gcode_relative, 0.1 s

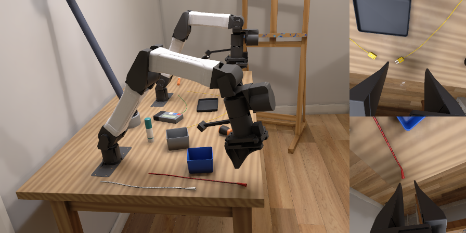R 503 -383 65, 23 -4 -97, 24 97 2, 26. L 398 294 117, -5 -3 -100, -2 100 -3, 75. Camera 584 -1163 550, -28 88 -39, 96 26 -11

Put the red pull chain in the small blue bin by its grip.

T1 G91 G1 X1.6 Y-0.5 Z-0.3 A-0.1 B-0.4 C0.0 S26.2
